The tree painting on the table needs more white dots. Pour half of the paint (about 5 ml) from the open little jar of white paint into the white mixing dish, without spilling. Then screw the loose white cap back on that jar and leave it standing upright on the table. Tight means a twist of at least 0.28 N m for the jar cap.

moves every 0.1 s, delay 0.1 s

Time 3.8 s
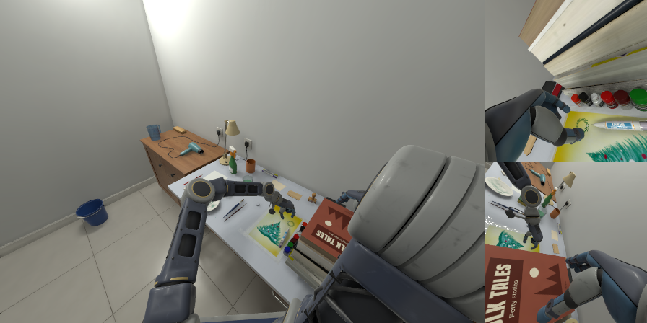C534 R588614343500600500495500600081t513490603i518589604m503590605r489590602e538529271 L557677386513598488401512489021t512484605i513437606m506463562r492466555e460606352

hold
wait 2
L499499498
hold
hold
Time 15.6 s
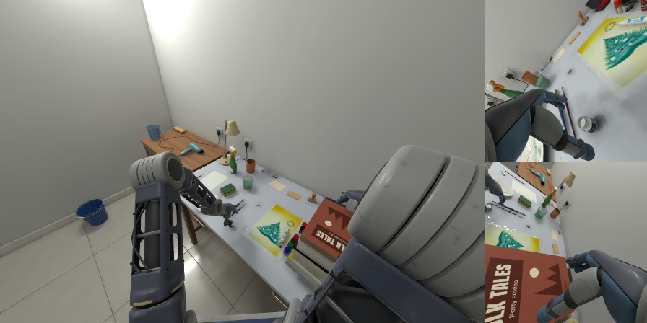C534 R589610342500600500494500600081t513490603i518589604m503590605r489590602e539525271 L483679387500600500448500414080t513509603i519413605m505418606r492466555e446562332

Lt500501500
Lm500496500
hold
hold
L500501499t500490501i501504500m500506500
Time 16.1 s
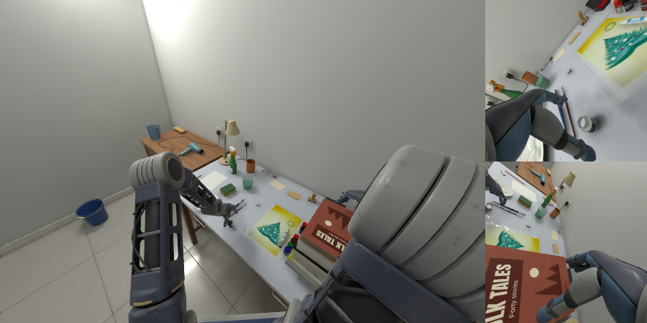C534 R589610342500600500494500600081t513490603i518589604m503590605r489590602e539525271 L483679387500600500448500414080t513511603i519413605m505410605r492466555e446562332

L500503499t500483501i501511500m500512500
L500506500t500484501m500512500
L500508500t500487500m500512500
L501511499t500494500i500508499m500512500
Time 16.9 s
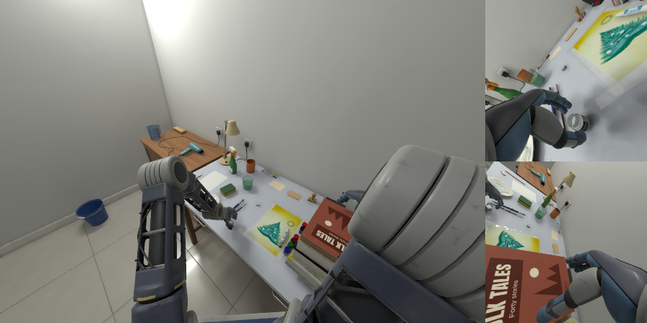C534 R589610342500600500494500600081t513490603i518589604m503590605r489590602e539525271 L484688387500600500448500414042t513487604i520433605m505433605r492466555e447568337

L501509500500500500500t500494499i499504499m500504499r500500498
L500507499t500499500i500501500m500501500r499500500
L500504499t500494500i500504500m500503500r500500499
Lt500502501i500500501m500500501r500500501
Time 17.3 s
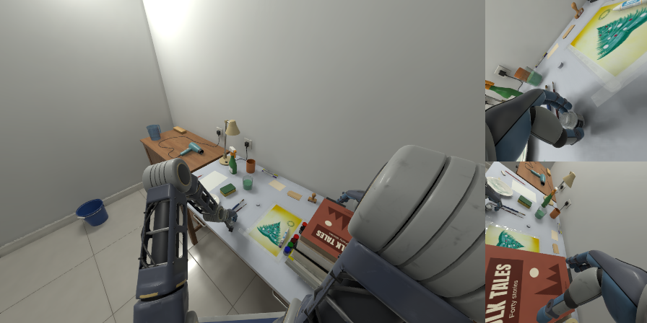C534 R589610342500600500494500600081t513490603i518589604m503590605r489590602e539525271 L484691388500600500448500414035t513484604i520435605m505436605r491466555e448571339

hold
Li500499500m500499500
Lt500502500
Lt500494500i500506500m500506500
Li500505500m500505500
Li500505500m500505500
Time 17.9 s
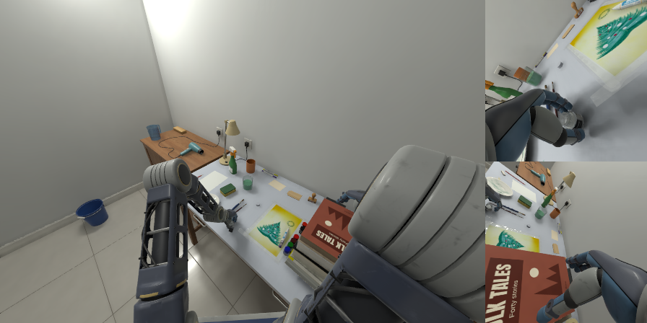C534 R589610342500600500494500600081t513490603i518589604m503590605r489590602e539525271 L484691388500600500448500414036t513485605i520437605m505436605r492466555e448571339

Lt500495500i500506500m500505500
Lt500495500i500506500m500505500
Lt500495500i500506500m500505500
Lt500496499i500502499m500501499
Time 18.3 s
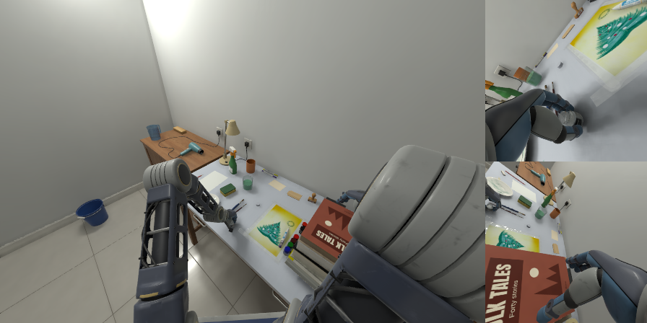C534 R589610342500600500494500600081t513490603i518589604m503590605r489590602e539525271 L484691388500600500448500414023t513479605i520444606m505443606r492466555e448571339

Lt501491497i499503498m500502498r500500499
Lt501487496i499504498m500504498r500500497
Li499505498m500505498
Li499506499m500506498
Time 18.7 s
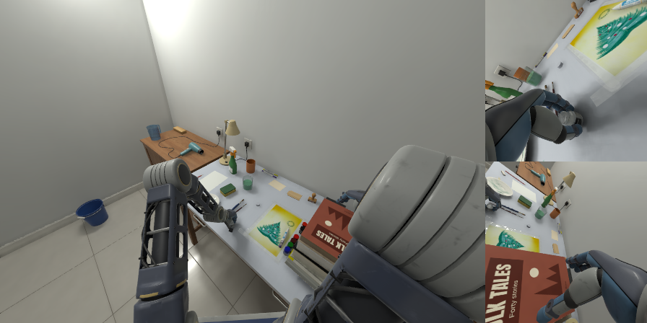C534 R589610342500600500494500600081t513490603i518589604m503590605r489590602e539525271 L484691388500600500448500414021t513477604i520443605m505443605r492466554e448571339

Li499507499r500500498
Lr500500498
Lr500500498
hold
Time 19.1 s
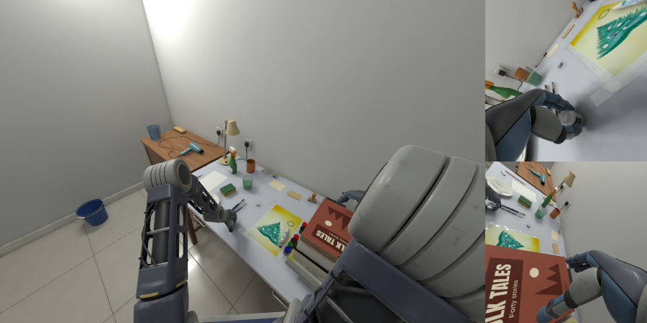C534 R589610342500600500494500600081t513490603i518589604m503590605r489590602e539525271 L484691388500600500448500414021t513477604i520444606m505443605r492466551e448571339

Lr500500498
L500496499
L500491499
L500485499r500499498
L499479500500499500500
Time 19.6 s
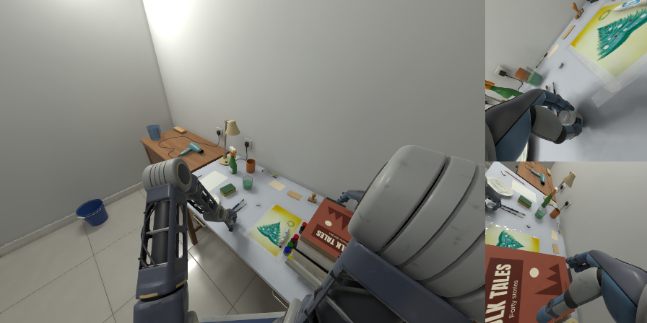C534 R589610342500600500494500600081t513490603i518589604m503590605r489590602e539525271 L484690388500600500448500414021t513477604i520444606m505443605r492466549e448570338

L494475506500497498500
L488475512499493497500
L481483520499489495500r500499499
L476491526499486493500
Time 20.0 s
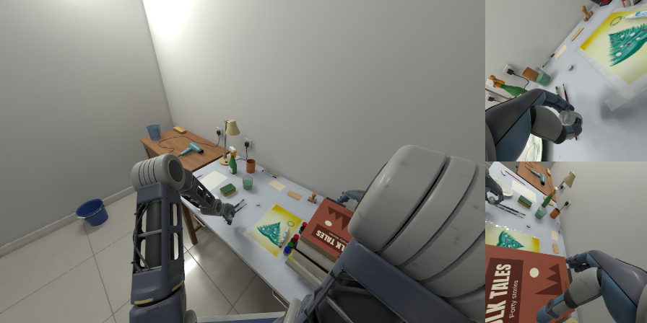C534 R589610342500600500494500600081t513490603i518589604m503590605r489590602e539525271 L481679392503600499455501411021t513477604i520444606m505443605r492465547e443564333

L473496529499484492500
L472497529499484492500
L472497529499484492500
L472497529499484493500
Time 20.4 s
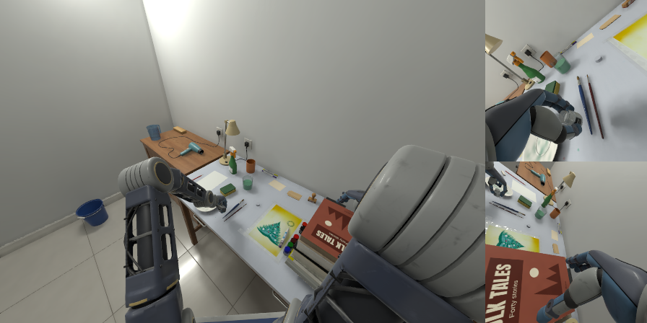C534 R589610342500600500494500600081t513490603i518589604m503590605r489590602e539525271 L470678403513599499475503403021t513477604i520444606m505443605r492464547e435568333

L473497529499484493500
L473497528499484492500
L474497528500484492500
L475498527500485491500
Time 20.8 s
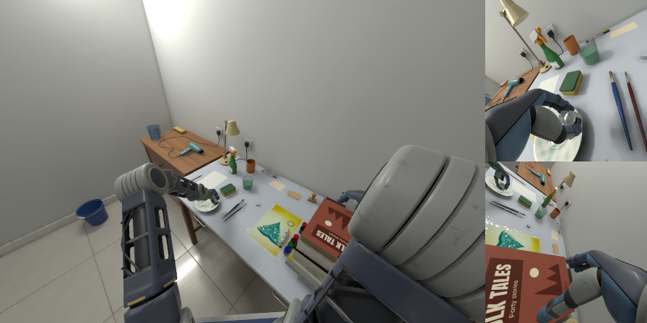C534 R589610342500600500494500600081t513490603i518589604m503590605r489590602e539525271 L458677416525597502500502400021t513477604i520444606m505443605r492464547e430574334

L480502521500488488500
L484504515501491486500
L490507509502494484500
L496508504503497483500
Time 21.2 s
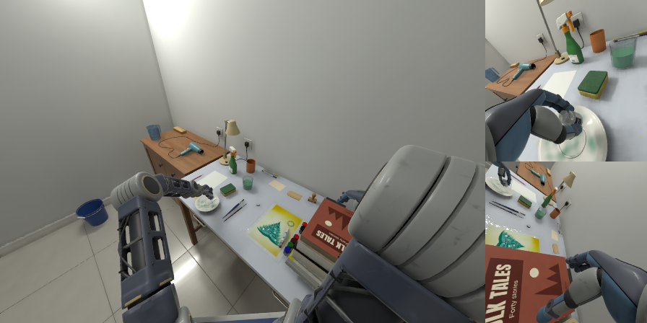C534 R589610342500600500494500600081t513490603i518589604m503590605r489590602e539525271 L450678426541591508519500402021t513477604i520444606m505443605r492464547e422584335

L498508501504499484500
L499507499504500486500
L500504499503500490500
L500502499502500494500
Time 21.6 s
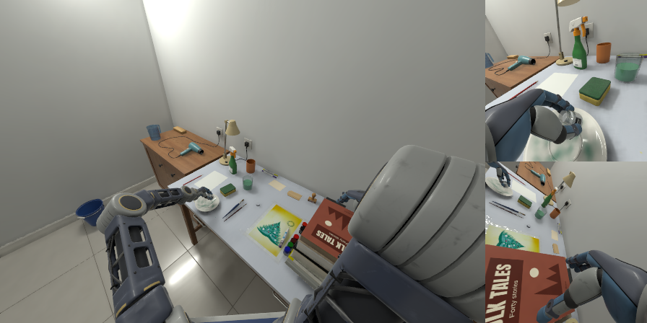C534 R589610342500600500494500600081t513490603i518589604m503590605r489590602e539525271 L449681428561578513521500402021t513477604i520444606m505443605r492464547e407602330

L500501499501500497500
hold
hold
hold
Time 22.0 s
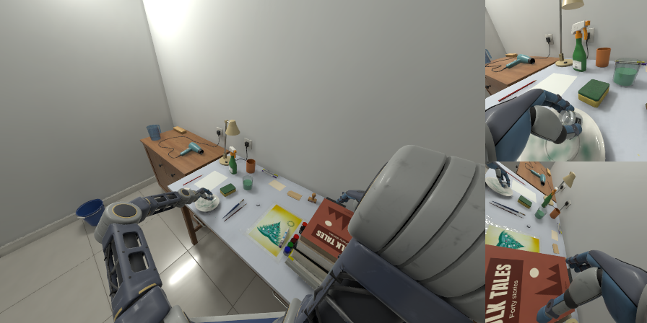C534 R589610342500600500494500600081t513490603i518589604m503590605r489590602e539525271 L449682428565574514521500402021t513477604i520444606m505443605r492464547e404607328

hold
hold
L502498499
hold
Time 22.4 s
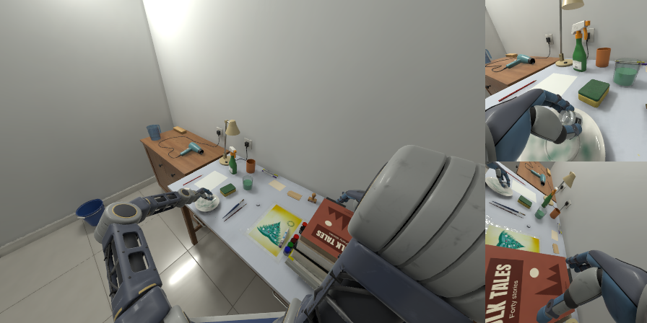C534 R589610342500600500494500600081t513490603i518589604m503590605r489590602e539525271 L449682428565575514521500402021t513477604i520444606m505443605r492464547e404607328

hold
hold
hold
hold
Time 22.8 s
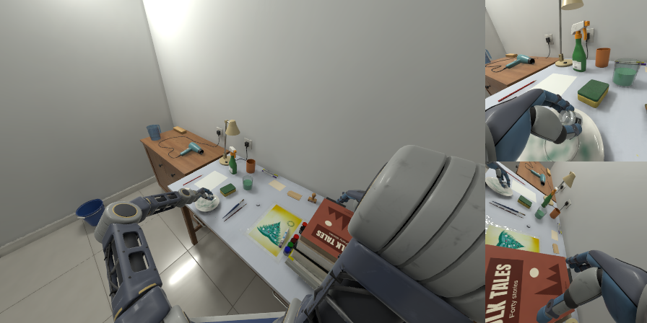C534 R589610342500600500494500600081t513490603i518589604m503590605r489590602e539525271 L450682428565575514521500402021t513477604i520444606m505443605r492464547e404607328

hold
hold
hold
hold
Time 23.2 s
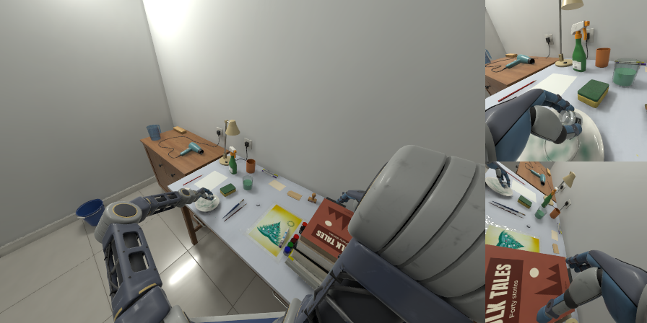C534 R589610342500600500494500600081t513490603i518589604m503590605r489590602e539525271 L450682428565575514521500402021t513477604i520444606m505443605r492464547e404607328

hold
hold
hold
hold
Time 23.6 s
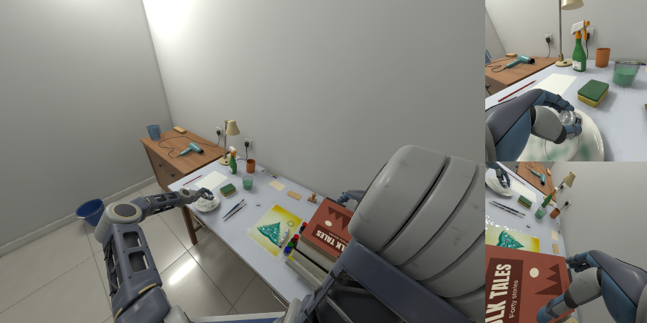C534 R589610342500600500494500600081t513490603i518589604m503590605r489590602e539525271 L450682428565575514521500402021t513477604i520444606m505443605r492464547e404607328

hold
hold
hold
hold
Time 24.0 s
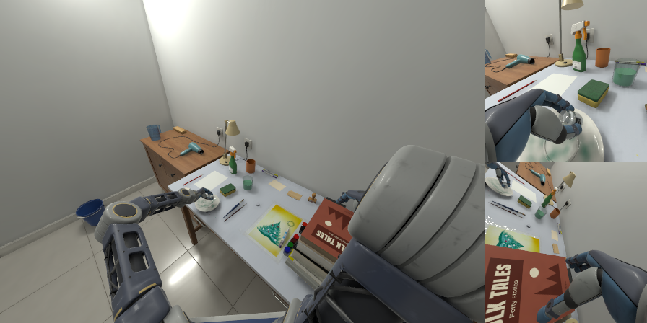C534 R589610342500600500494500600081t513490603i518589604m503590605r489590602e539525271 L450682428565575514521500402021t513477604i520444606m505443605r492464547e404607328

hold
hold
hold
hold
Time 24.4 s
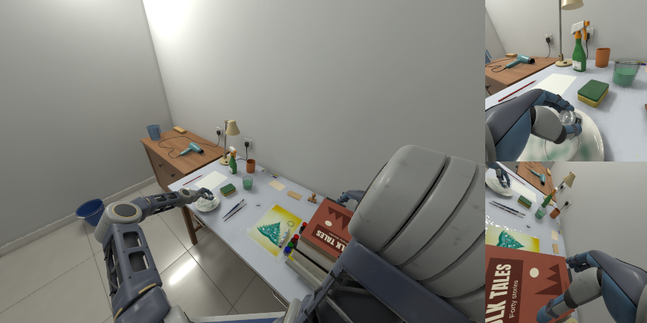C534 R589610342500600500494500600081t513490603i518589604m503590605r489590602e539525271 L450682428565575514521500402021t513477604i520444606m505443605r492464547e404607328

hold
hold
hold
hold
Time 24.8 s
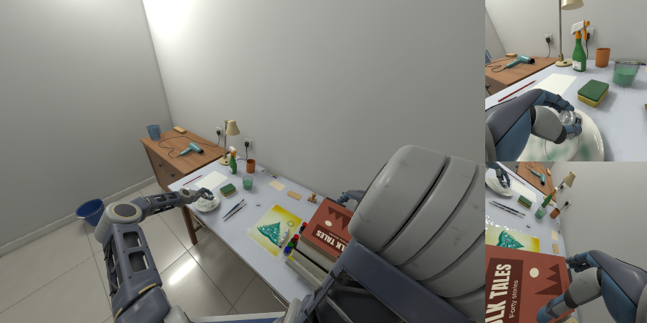C534 R589610342500600500494500600081t513490603i518589604m503590605r489590602e539525271 L450682428565575514521500402021t513477604i520444606m505443605r492464547e404607328

hold
hold
hold
L500499499500500497500
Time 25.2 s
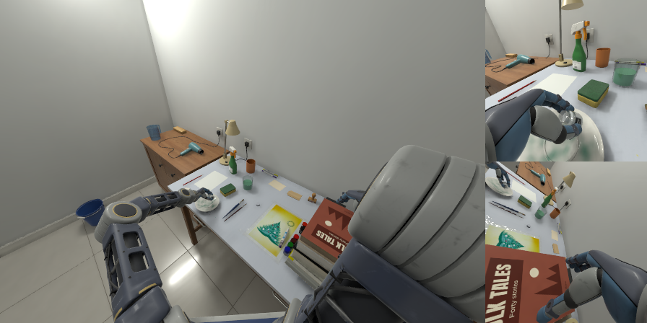C534 R589610342500600500494500600081t513490603i518589604m503590605r489590602e539525271 L450682428565575514521500402021t513477604i520444606m505443605r492464547e404607328

L499500499501500493500
L498500500503500489500
L498501499504500485500
L497501499504500483500
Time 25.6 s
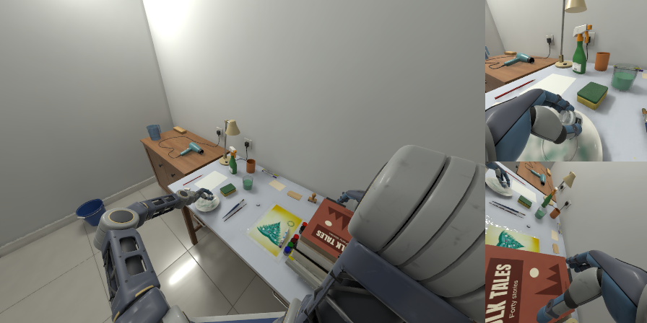C534 R589610342500600500494500600081t513490603i518589604m503590605r489590602e539525271 L450682428572567516521500402021t513477604i520444606m505443605r492464547e401614325

L497501499504500483500
L497501499504500483500
L498501499503500483500
L498501499503500484500
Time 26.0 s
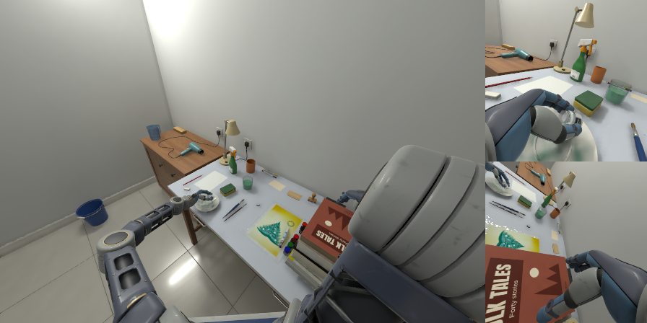C534 R589610342500600500494500600081t513490603i518589604m503590605r489590602e539525271 L449682428587546519521500402021t513477604i520444606m505443605r492464547e397634319

L499502499504500484500
L499502499504500483500
L499502499504500484500
L500502499503500487500e511518500
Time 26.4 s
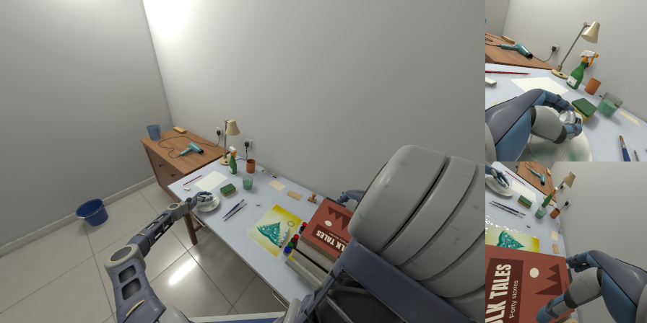C534 R589610342500600500494500600081t513490603i518589604m503590605r489590602e539525271 L448683428596519521521500402021t513477604i520444606m505443605r492464547e403653315

L500501499502500491500
hold
L500499499500500499500
hold
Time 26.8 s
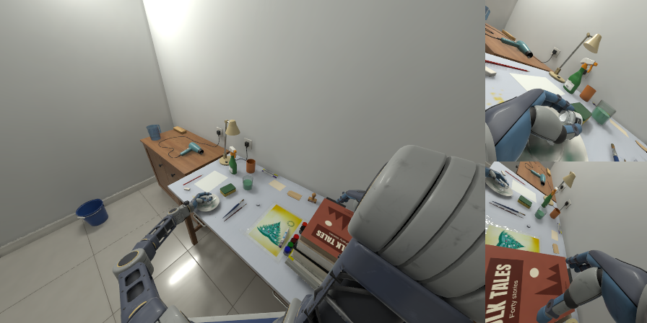C534 R589610342500600500494500600081t513490603i518589604m503590605r489590602e539525271 L448683428597508521521500402021t513477604i520444606m505443605r492464547e404656316

hold
hold
hold
hold
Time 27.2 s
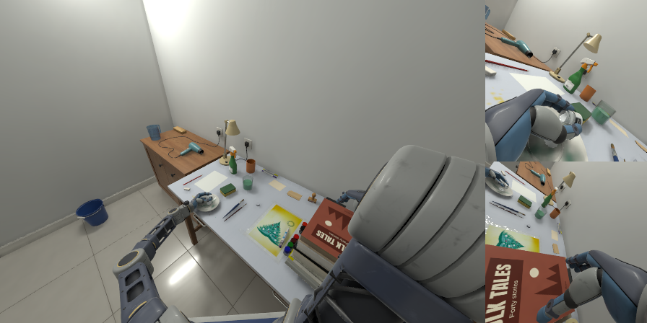C534 R589610342500600500494500600081t513490603i518589604m503590605r489590602e539525271 L448683428597507521521500402021t513477604i520444606m505443605r492464547e404656316

hold
hold
hold
hold
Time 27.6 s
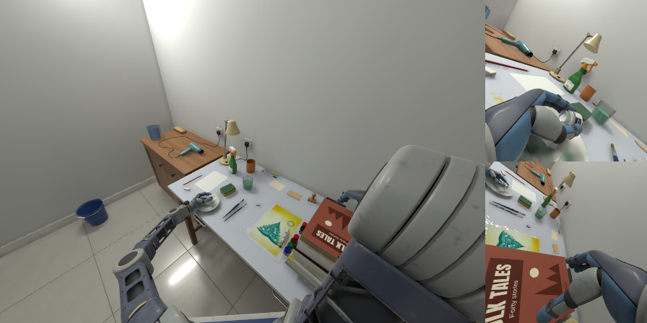C534 R589610342500600500494500600081t513490603i518589604m503590605r489590602e539525271 L448683428597508521521500402021t513477604i520444606m505443605r492464547e404656316

hold
hold
hold
hold
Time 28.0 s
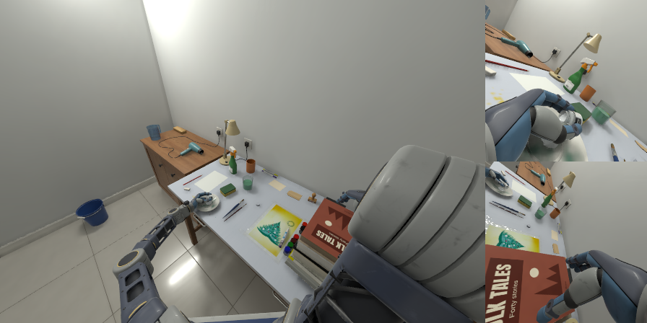C534 R589610342500600500494500600081t513490603i518589604m503590605r489590602e539525271 L448683428597508521521500402021t513477604i520444606m505443605r492464547e404655316

hold
hold
hold
hold
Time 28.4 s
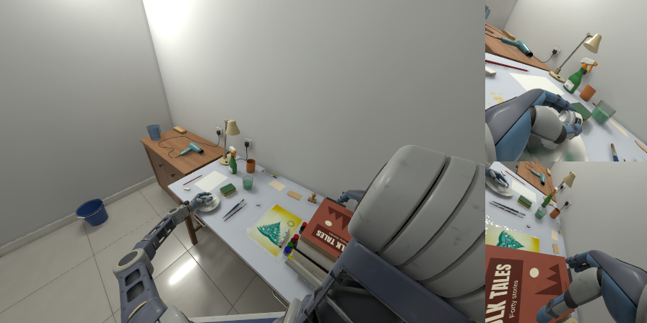C534 R589610342500600500494500600081t513490603i518589604m503590605r489590602e539525271 L448683428597508521521500402021t513477604i520444606m505443605r492464547e404656316

hold
hold
hold
hold
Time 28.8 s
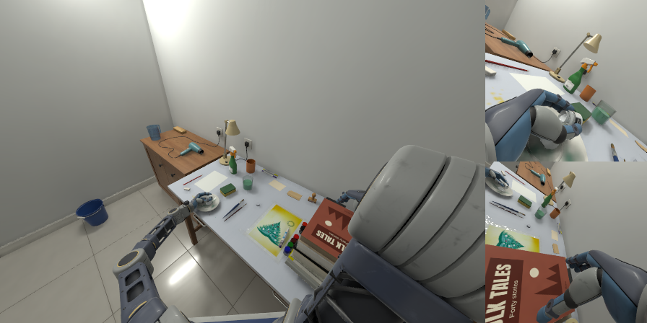C534 R589610342500600500494500600081t513490603i518589604m503590605r489590602e539525271 L448683428597508521521500402021t513477604i520444606m505443605r492464547e404656316

hold
hold
hold
hold
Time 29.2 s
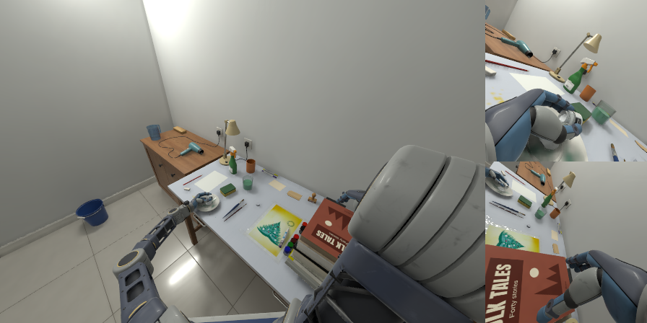C534 R589610342500600500494500600081t513490603i518589604m503590605r489590602e539525271 L448683428597508521521500402021t513477604i520444606m505443605r492464547e404656316

hold
hold
hold
hold
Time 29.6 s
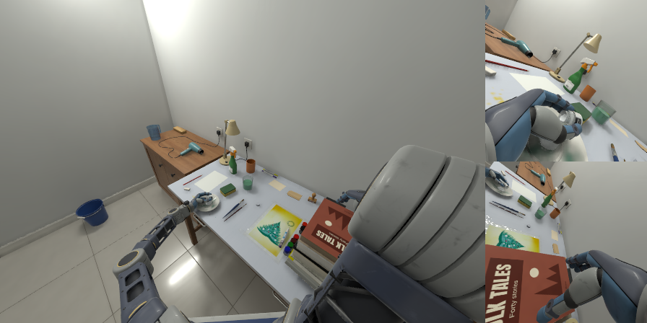C534 R589610342500600500494500600081t513490603i518589604m503590605r489590602e539525271 L448683428597508521521500402021t513477604i520444606m505443605r492464547e404656316

hold
L500498499499500504500
L501497499498500508500e491481503
L501496500498500513500
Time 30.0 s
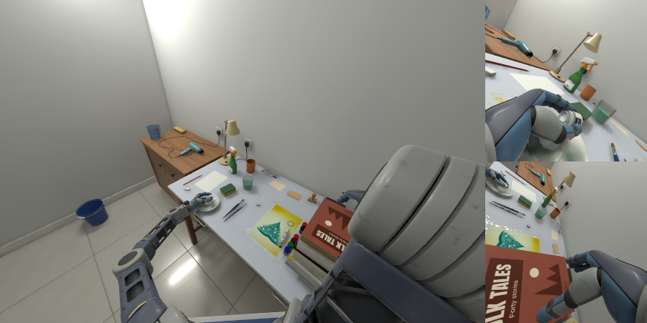C534 R589610342500600500494500600081t513490603i518589604m503590605r489590602e539525271 L448683428597512521521500402021t513477604i520444606m505443605r492464547e402652316

L501495500497500517500
L501495499496500519500
L502495499496500519500
L502496500496500519500
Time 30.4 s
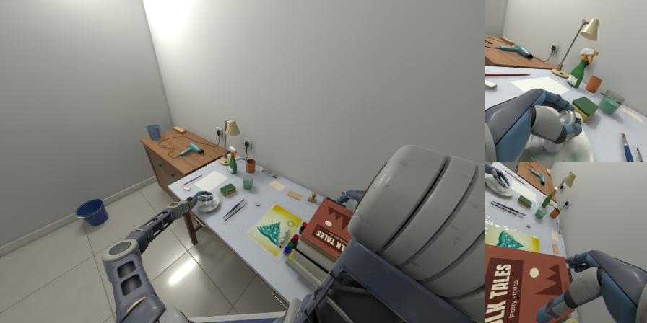C534 R589610342500600500494500600081t513490603i518589604m503590605r489590602e539525271 L449682428591537520521500402021t513477604i520444606m505443605r492464547e398636319

L502496500496500519500
L501496499496500519500
L501496499496500518500
L501497500497500515500
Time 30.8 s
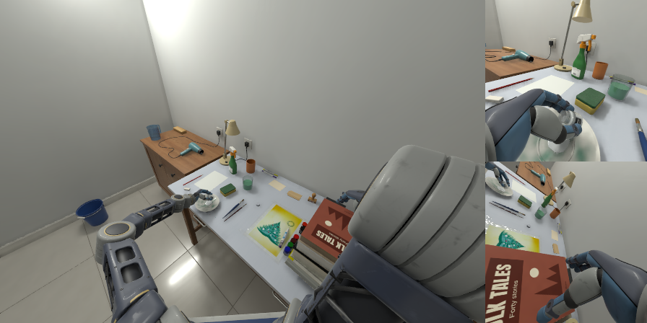C534 R589610342500600500494500600081t513490603i518589604m503590605r489590602e539525271 L449682428579559517521500402021t513477604i520444606m505443605r492464547e399621323

L501497500498500510500
L501498499499500505500
hold
L500499499
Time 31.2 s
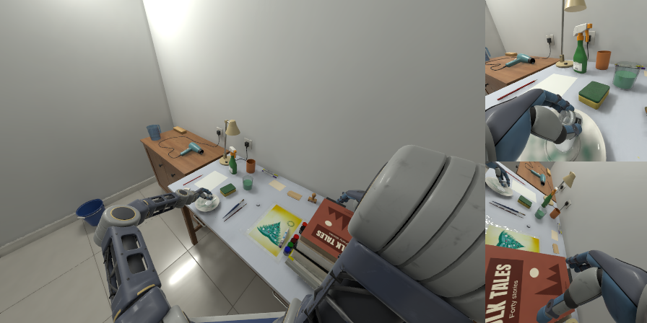C534 R589610342500600500494500600081t513490603i518589604m503590605r489590602e539525271 L449682428568572515521500402021t513477604i520444606m505443605r492464547e403609327

hold
hold
hold
hold
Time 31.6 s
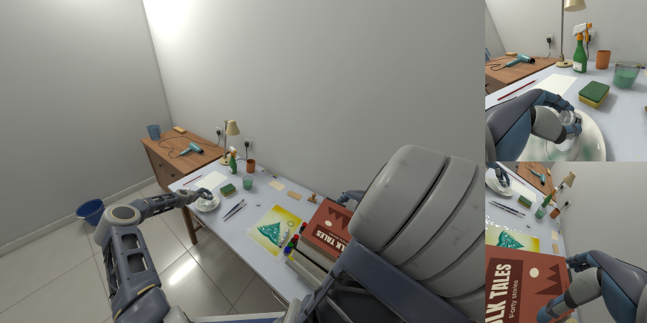C534 R589610342500600500494500600081t513490603i518589604m503590605r489590602e539525271 L449682428568572515521500402021t513477604i520444606m505443605r492464547e403609327

L499499499
hold
hold
hold
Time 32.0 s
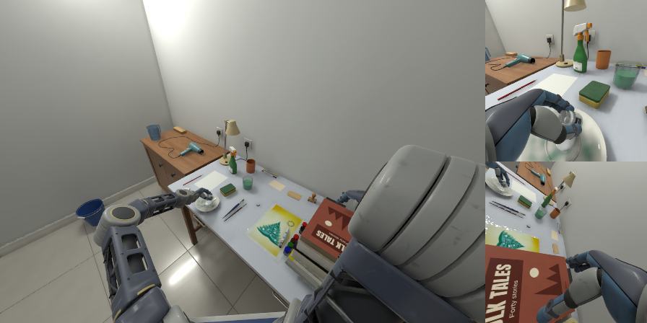C534 R589610342500600500494500600081t513490603i518589604m503590605r489590602e539525271 L448682428568572515521500402021t513477604i520444606m505443605r492464547e403609327

hold
hold
hold
hold
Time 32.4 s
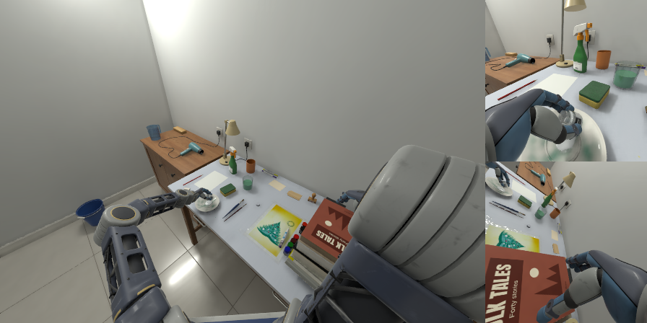C534 R589610342500600500494500600081t513490603i518589604m503590605r489590602e539525271 L448682428568572515521500402021t513477604i520444606m505443605r492464547e403609327

hold
hold
L500499499500500501500
L501498499500500503500
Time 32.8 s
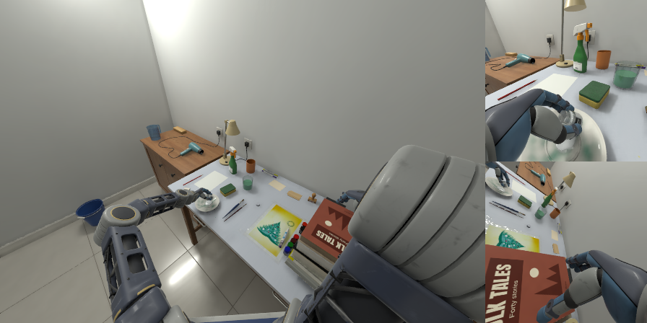C534 R589610342500600500494500600081t513490603i518589604m503590605r489590602e539525271 L448682428568572515521500402021t513477604i520444606m505443605r492464547e403609327

L501496499499500505500
L501493499498500509500
L501491499497500514500
L501490498496500517500
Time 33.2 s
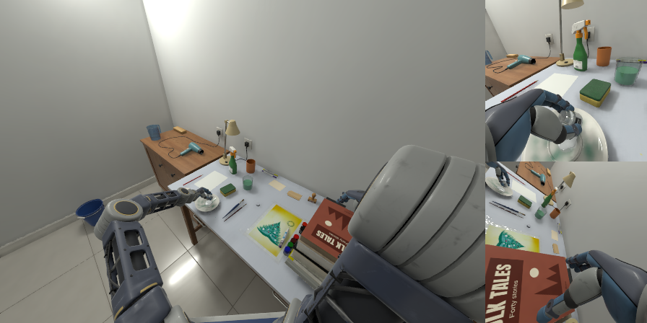C534 R589610342500600500494500600081t513490603i518589604m503590605r489590602e539525271 L448681428560579513521500402021t513477604i520444606m505443605r492464547e409598331

L503489497496500518500
L509490491496498518500
L516491483496497517500
L524494473496495515500
